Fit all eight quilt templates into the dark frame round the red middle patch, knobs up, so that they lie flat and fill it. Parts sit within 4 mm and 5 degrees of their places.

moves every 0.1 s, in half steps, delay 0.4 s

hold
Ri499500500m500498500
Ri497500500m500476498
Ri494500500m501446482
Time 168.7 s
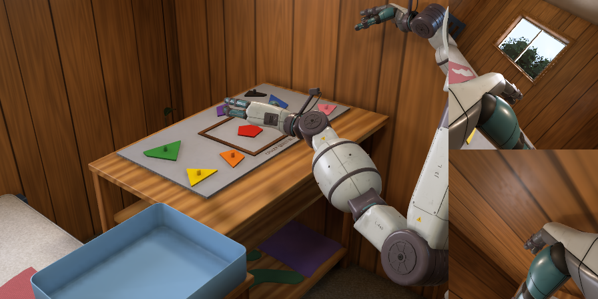C529 R617621700411530534535496594119t521486652i530630654m506630655e733680611 L516657609473518594596516524119t521513652i530370654m506370654e597682462

Ri493500499m502432454
Rm502449448
Rm502477461
hold
Rm501498492
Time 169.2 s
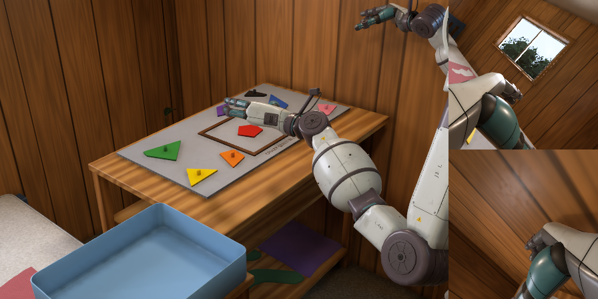C529 R617621700411530534535496594096t521486652i524628653m507577637e733680611 L516657609473519594596516524119t521513652i530370654m506370654e597682462

Rm500500494
B501501501
B502505505
B505509510
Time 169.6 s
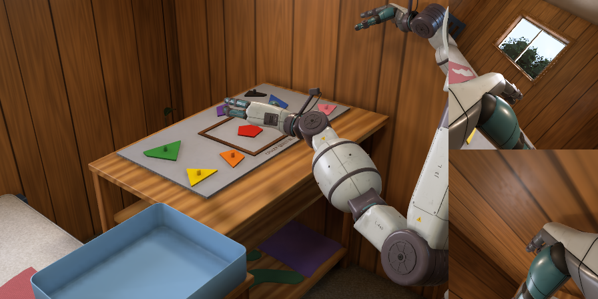C529 R617621700411530534535496594083t521486652i522625654m508555598e733680611 L516657609473519594596516524119t521513652i530370654m506370654e597682462

B508514514
B510519519
B512523523
B513527527
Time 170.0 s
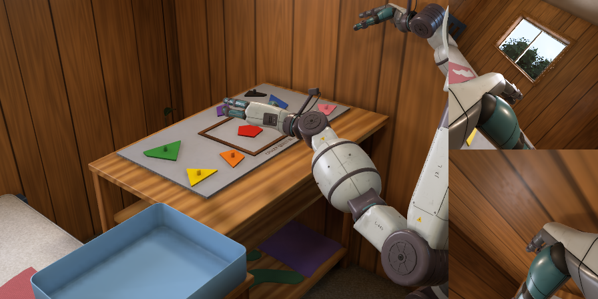C529 R613621699410530533533496594083t521486652i522625654m508555593e730680612 L514656606471519594595516526119t521513652i530370654m506370654e596682460

B515530530
B517533533
B518535536
B518537538
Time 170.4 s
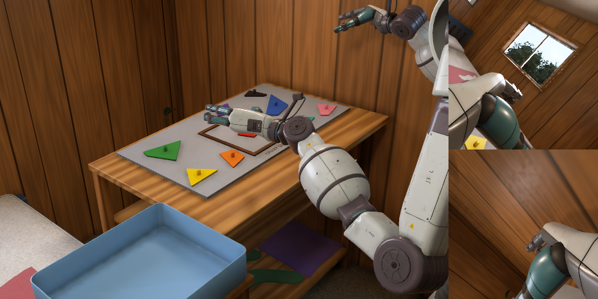C529 R591621693408530527527496596083t521486652i522625654m508555593e713680614 L498657594465519592593516532119t521513652i530370654m506370654e590682454

B519539539
B519539539
B519539539
B519538539
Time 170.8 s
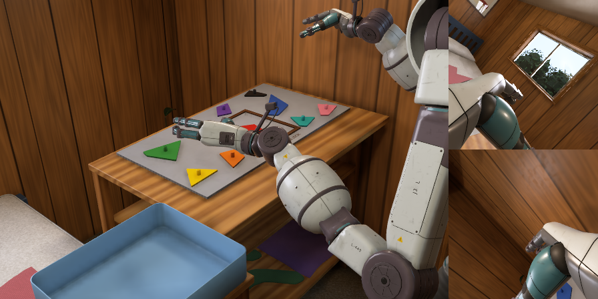C529 R561621683406530519518496598083t521486652i522625654m508555593e694680615 L478657576457519588590516540119t521513652i530370654m506370654e583682446

B519537537
B518535535
B516533533
B515530531
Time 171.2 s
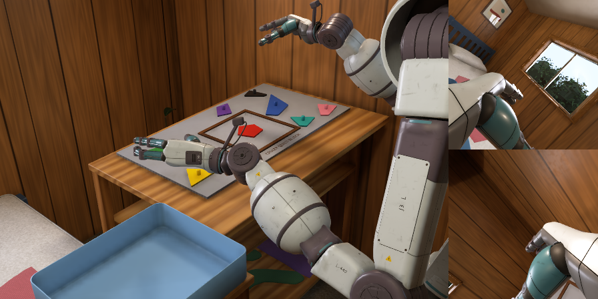C529 R521621663405530506505496600083t521486652i522625654m508555593e658680613 L452657546446519582584516552119t521513652i530370654m506370654e573682430

B513526527
B512522523
B510518518
B507514514
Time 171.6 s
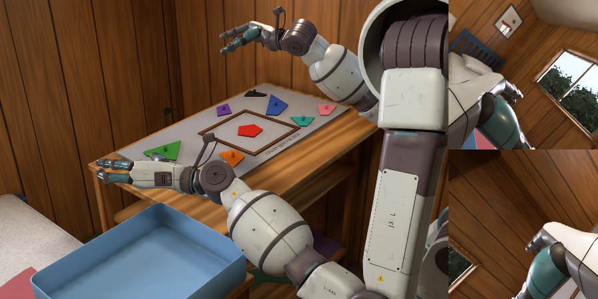C529 R491621645405530497495496600083t521486652i522625654m508555593e633680609 L435657522438519576579516560119t521513652i530370654m506370654e567682418

B505510510
hold
hold
hold
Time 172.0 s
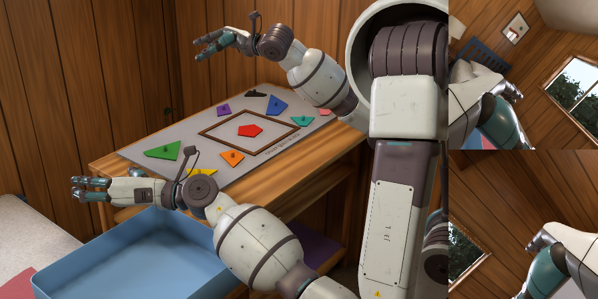C529 R475621633405530491490496599083t521486652i522625654m508555593e619680605 L426657507434519573575516564119t521513652i530370654m506370654e564682411

hold
hold
hold
R504512496500508498500t500502501i499497501
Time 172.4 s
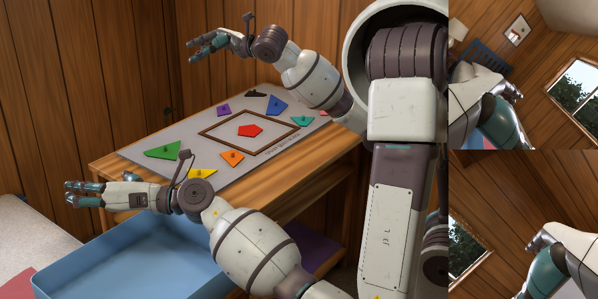C529 R474621631405530491489496599083t521486652i522625654m508555593e617680604 L425657505433519572575516565119t521513652i530370654m506370654e564682410

R513528493498518494500t500505501i499494500
R521548488499532490500t500509501i499491500
R525564484497544488500t500511501i500491499e482528426
R528576480495552486500t500512501e484518447
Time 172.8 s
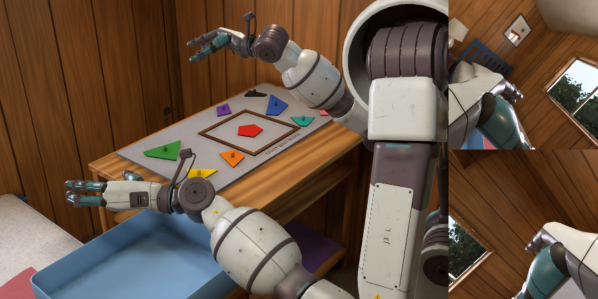C529 R474621632405530491489496599083t521486652i522625654m508555593e617680605 L425657505433519572574516565119t521513652i530370654m506370654e564682410

R528580480493554485500i500495499e480504476
R528580482491556485500t500504498i500493500e472494502
R527582484491556485500t500505499i500490500e462494497
R527582484489556485500t500508499i500489500e451502460
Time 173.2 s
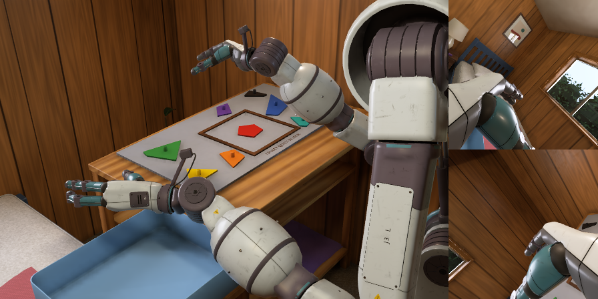C529 R479632630408537514514498599067t522497655i521613655m508555593e615685592 L425657505433519572574516565119t521513652i530370654m506370654e564682410

R526582482487556487500t500510500i500489500e443508431
R526580482487556487500t499511500i500489500e442506423
R526582482485556489500t500512500i500495500e442502425
R523580486485556491500t500511500i500496500e440496421
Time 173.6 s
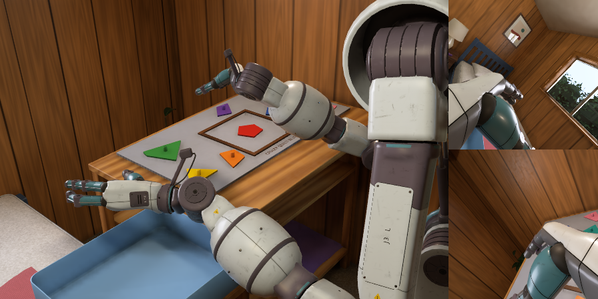C529 R487652628427548548555501583052t522506653i521603654m508555593e608686586 L425657505433519572574516565119t521513652i530370654m506370654e564682410

R523582490485556493500t500502500i500496500e439494409
R525584490482556495500t501512499i502482498m500500497e435490386
R523586488484552495500t500499500i500499500m500499500e435484378
R515576487488536495500t500503500m500500501e456484418
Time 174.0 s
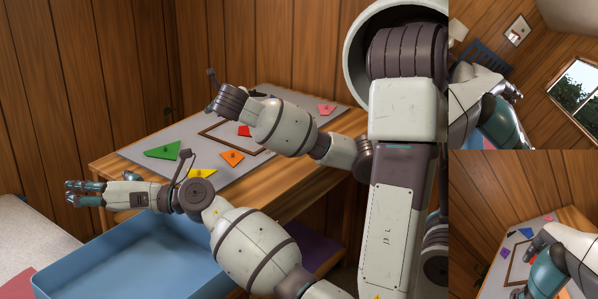C529 R493669625453558567583503555034t521520653i521594655m508555593e597686570 L425657505433519572574516565119t521513652i530370654m506370654e564682410

R509564493494520498500e483492467
R506546500e498498496
R504532502e504502504
R500514500e502500506
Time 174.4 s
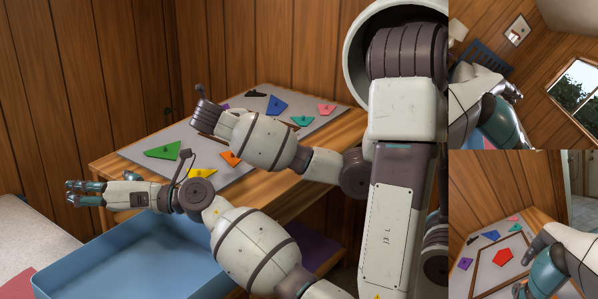C529 R499686623479566572597504524027t522524653i522588654m508554592e586684549 L425657504433519572574516565119t521513652i530370654m506370654e564682410

hold
hold
hold
hold
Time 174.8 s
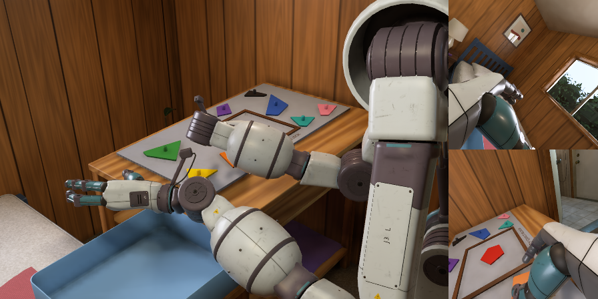C529 R500694623482567572598504520029t521524653i522592655m508555593e587684549 L425657505433519572574516565119t521513652i530370654m506370654e564682410

hold
R502500502
hold
R500500502500502500500
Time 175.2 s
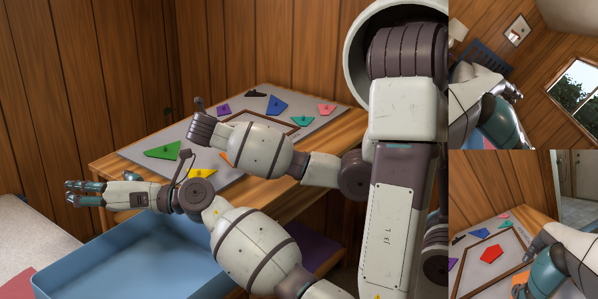C529 R500694623482567572598504520028t521524653i522592655m508555593e587684549 L425657505433519572574516565119t521513652i530370654m506370654e564682410

R500500500
hold
hold
R504510504t500503500i500497500e507504511
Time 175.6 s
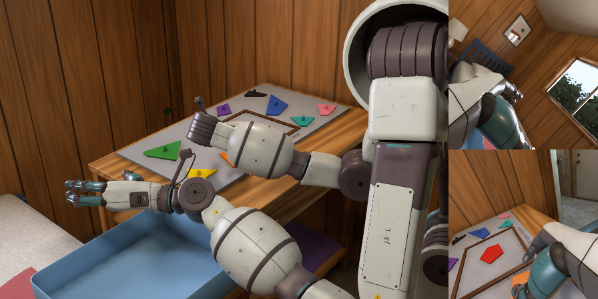C529 R500694623483567572598504520028t521524653i522592655m508555593e587684549 L425657505433519572574516565119t521513652i530370654m506370654e564682410

R505522510t500506500i501494500e513506519
R507534513t500510500i501490500e516508523
R505536510t500503500i500497500m500500499e516506525
R504540506t501515497i502485497m500500497e514504525
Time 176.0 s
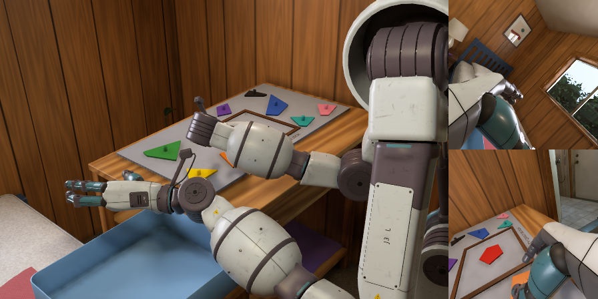C529 R500694623483567572598504519028t521524653i522592655m508555593e587684549 L425657505433519572574516565119t521513652i530370654m506370654e564682410

R500536502t500499500i500499500m500499500e510502521
R500530502t500502501i500498501m500500501e509502515
R500520500t500502500i500498500m500500501e505502510
R500510500t502519495i503481494m500500497
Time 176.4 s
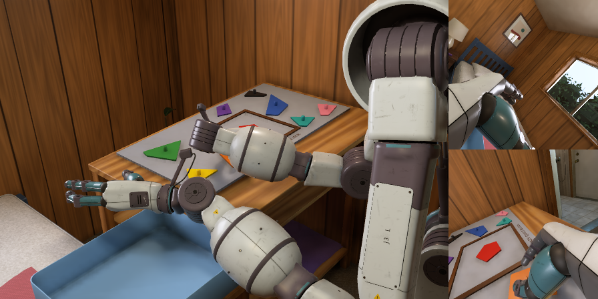C529 R501702626483567573598504519015t522533653i523583654m508555592e590685555 L425657505433518572574516565119t521513652i530370654m506370654e564682410

R500502500t500501500i500501500m500500501
Rm500500501
Rt499492502i499510503
Rt499497501i499502501
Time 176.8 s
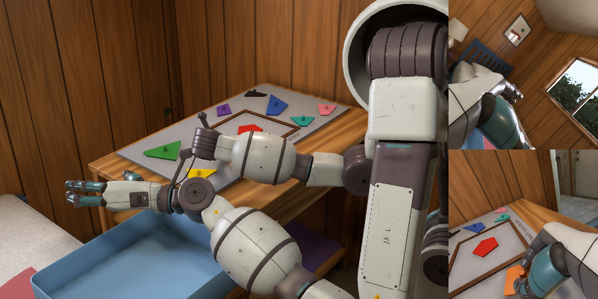C529 R501707626483567573598504519009t522537653i523578654m508554592e591686557 L425657505433519572574516565119t521513652i530370654m506370654e564682410

Rt499504500i500496500
Rt500506500i501494500
Rt500506500i501494500
Rt500504500i500495500
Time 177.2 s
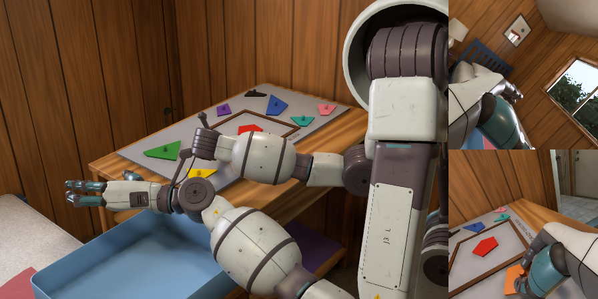C529 R501707626483567572598504519012t521536653i523581655m509554593e591686557 L425657505433519572574516565119t521513652i530370654m506370654e564682410

Rt500504500i500494500
Rt500504500i500496500
Rt501503499i501496499
Rt501508497i502492497m500500497
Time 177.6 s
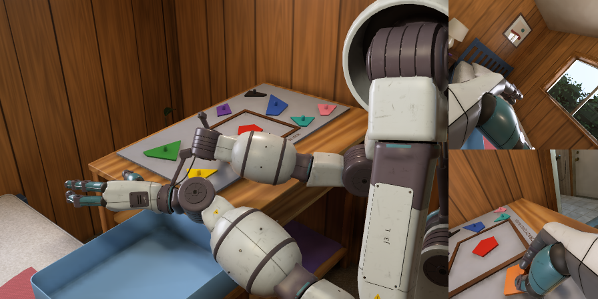C529 R501707626483567572598504519002t521542653i524575655m509554593e591686557 L425657505433519572574516565119t521513652i530370654m506370654e564682410

Rt501513496i502487495m500499496
R500498500t501514496i502487495
R500490500t501514496i502486495m500500496
R500478500t502514496m500500496e497500490
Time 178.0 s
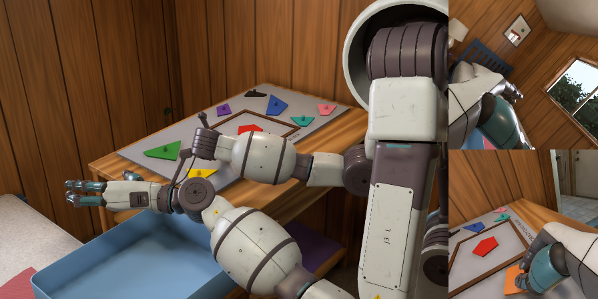C529 R501707626483567572598504519001t521542654i524573656m509554593e591686557 L425657505433519572574516565119t521513652i530370654m506370654e564682410

R500466500m500500496e493498481
R502458502500496500500m500500496e501500486
R511458511500476500500e544514526
R524472520500456500500m500500496e594528556
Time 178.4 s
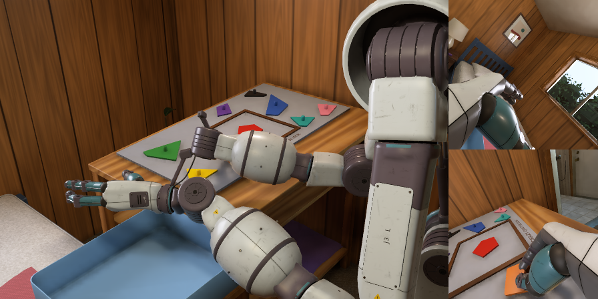C529 R501706626483567572598504519000t521543653i524572655m509554588e591686557 L425657505433519572574516565119t521513652i530370654m506370654e564682410

R534488527500444500500e625530562
R534494529500440502500m500500497e636524559
R532500529500438502500e641514563
R530504528500436502500m500501498e645502572
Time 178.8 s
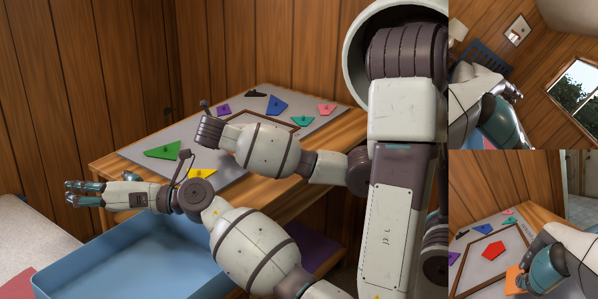C529 R503697628471567568594504535000t521544653i524572655m509554583e599688561 L425657504433519572575516565119t521513652i530370654m506370654e564682410

R530500530500436502500e644488582
R532500533500436502500e643474592
R530502532500436502500e641458600
R528502532500436502500e634440609
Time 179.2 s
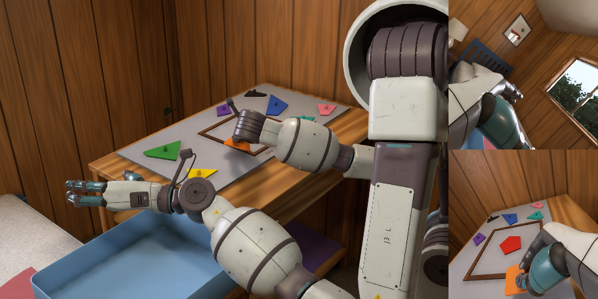C529 R508697633447568552573505568000t521544653i524572655m509554580e620692570 L425657505433519572575516565119t521514652i530370654m506370654e564682410

R525500534498436502500e625422618
R526502532498436500500e614404626
R523500534498438500500e597400612
R521502534496438500500e580410585
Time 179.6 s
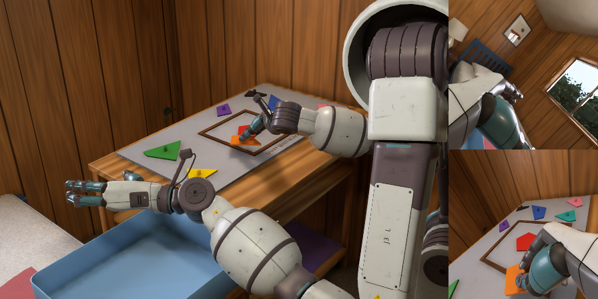C529 R513697639428567519530505595000t521544653i524572655m509555579e656683595 L425657505433518572575516565119t521513652i530370654m506370654e564682410

R521502534496438500500e564414575
R520502532498438502500e547406584
R516512529498448502500e528410582
R512524527498462502500e508416577
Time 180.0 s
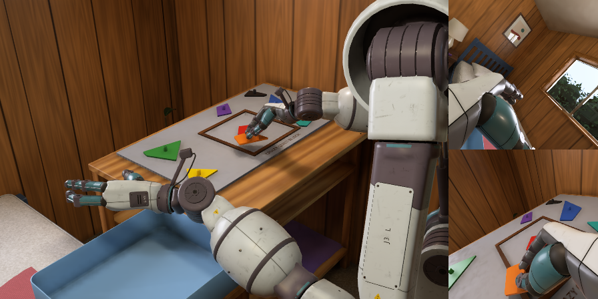C529 R517697643427568490492506599000t521544653i524572655m509555579e672669613 L425657505433518572575516565119t521513652i530370654m506370654e564682410

R509528517498478502500e500446550
R505524510e499480518
R502516502e498498502
Re498500500
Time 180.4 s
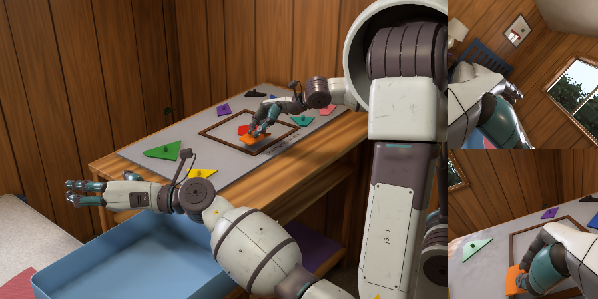C529 R521700648438568460451507587000t521544653i524572655m509555579e681648633 L425657505433519572574516565119t521514652i530370654m506370654e564682410

Rt503514496i502487496m500501499
hold
hold
R504502500498502498500
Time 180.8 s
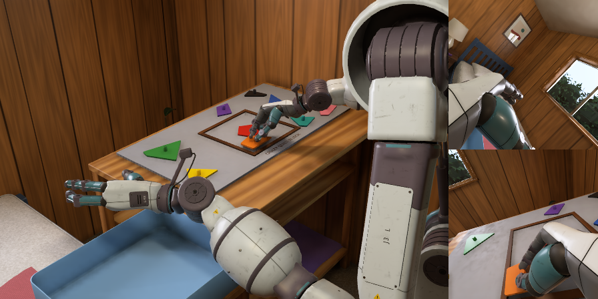C529 R522703649439567457448507585000t521544653i524572655m509555579e681645635 L425657505433518572574516565119t521513652i530370654m506370654e564682410

R506506500498506498500
R506510500
R502512500
R498508502
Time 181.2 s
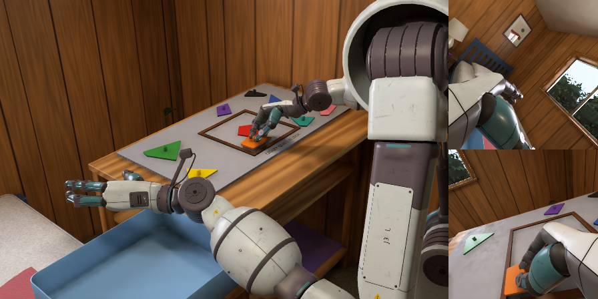C529 R522703649439567457448507585000t521544653i524572655m509556578e681645635 L425657505433519572574516565119t521513652i530370654m506370654e564682410

R498510498
R500510496
R502508494
R500504498
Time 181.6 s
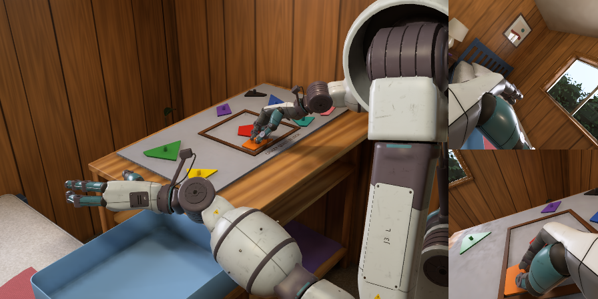C529 R523706649439567458450508586000t521544653i524572655m509556578e681647633 L425657505433519572574516565119t521513652i530370654m506370654e564682410

hold
hold
hold
Rt502507498i501492498
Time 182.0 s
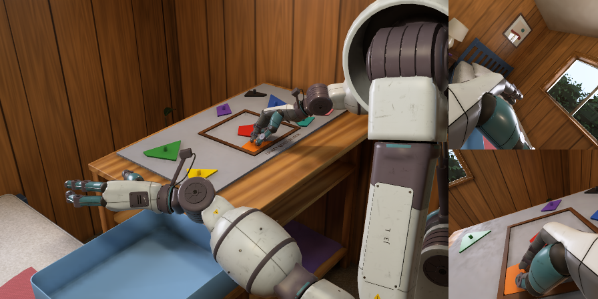C529 R523707648439567458450508586000t521544653i524572655m509556578e681648632 L425657505433518572574516565119t521513652i530370654m506370654e564682410

R500502500500500498500t500501500i500499500
Rt500499500i500501500
hold
Rt500499500i500501500
R500498500i500501500
R500496500t500496500i499505500
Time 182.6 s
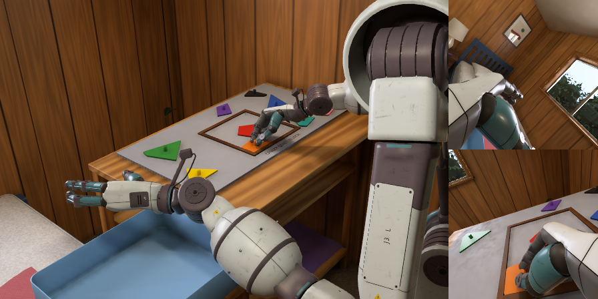C529 R523707649439567458450508586001t522543653i524573655m509556578e681648632 L425657505433519572574516565119t521513652i530370654m506370654e564682410

R500492500t500491500i499509499m500499506
R500484500t500493500m500499505
R498476498i499504500m500499510
R496462496500502500500m500500506
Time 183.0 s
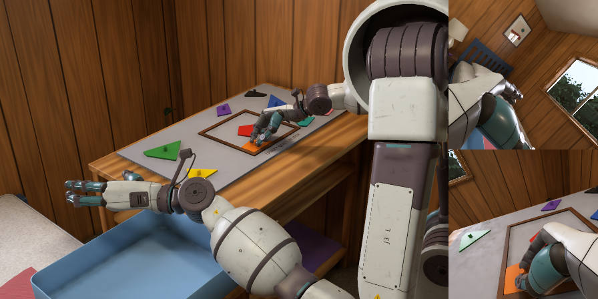C529 R523707648439568458450508586003t521542653i524575655m509556578e681648632 L425657505433519572574516565119t521513652i530370654m506370654e564682410

R489456487500506500500m500501505
R465464461500518500500m500500503e478546470
R443480435500530500500m500500503e452576452
R428490422502536502500m500500503e428590442
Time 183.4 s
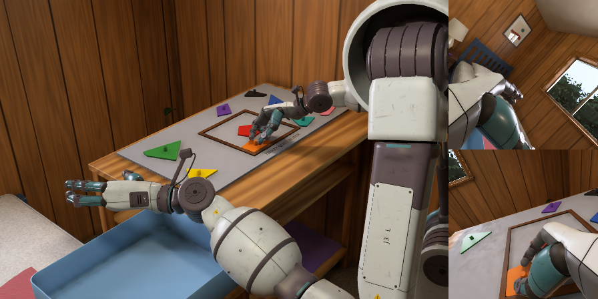C529 R523704648439568458450508586014t521534653i523583655m509555584e682647633 L425657505433518572574516565119t521513652i530370654m506370654e564682410

R424496420504538504500e414586445
R424500418502540502500m500500502e402574452
R424498420502540502500e390572443
R422496420504538502500e382580414
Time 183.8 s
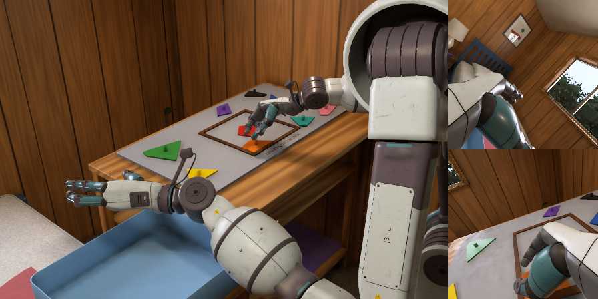C529 R514696639433567468464508593014t521534653i523582655m509555590e673660625 L425657505433519572574516565119t521513652i530370654m506370654e564682410

R422506416502538502500e377586386
R421502413502540502500e370574373
R420502415504540502500e367554377
R428506424504536502500e377530408
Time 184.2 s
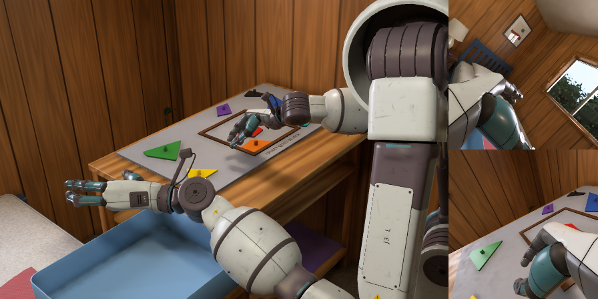C529 R498696624426566489491507599014t521534653i523582655m509555592e651676611 L425656505433518572574516565119t521514652i530370654m506370654e564682410

R441520435502530500500e398512446
R463522461502518500500e433500483
R483522483e471494506
R498518496e493496509
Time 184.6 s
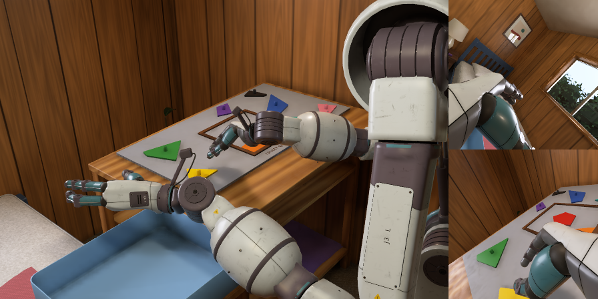C529 R482696607424565511518505598014t521534653i523582655m509555593e626688588 L425657505433518572574516565119t521514652i530370654m506370654e564682410

Re498498504
hold
hold
hold
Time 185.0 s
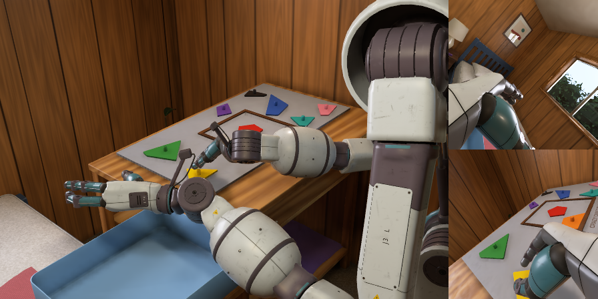C529 R475701600426564520530504595014t521534653i523582655m509555593e617687586 L425657505433519572574516565119t521514652i530370654m506370654e564682410

hold
R500512502t500504500i500496500
R500526500t500506500i501494500
R500530500i501494500
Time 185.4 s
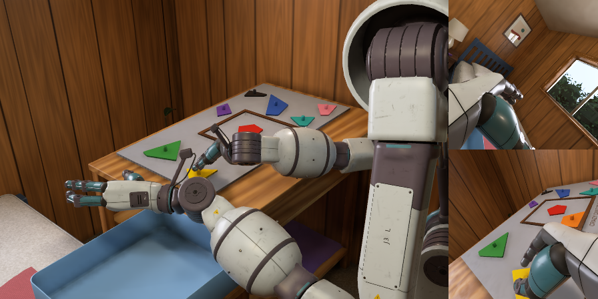C529 R475701600426564520529504596014t521534653i523582655m509555593e617687587 L425657505433518572574516565119t521514652i530370654m506370654e564682410

R500524500500502500500t500505500i501494500
R500514500t500505500i501494500
Rt500505500i501494500
Rt500502500i501494500
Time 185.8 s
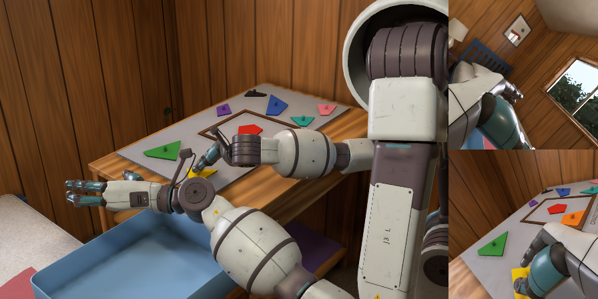C529 R475705600426564519529504596008t521538653i523578655m509555593e618688586 L425657505433519572574516565119t521514652i530370654m506370654e564682410

Rt500505498i500494498m500500499
Rt501510497i501490496m500500496
R500500500t501516495i502486494
R500490500m500500496e497496508
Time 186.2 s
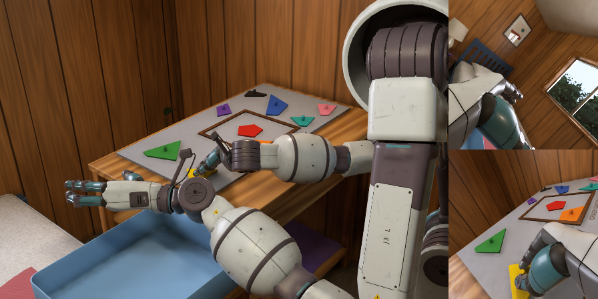C529 R475707600426564520530504595002t521542654i524573656m509555593e618688585 L425657505433519572574516565119t521514652i530370654m506370654e564682410

R500480500m500500496e495494510
R500466502m500500496e493496509
R504460506500498500500m500500496
R512460531500492500500
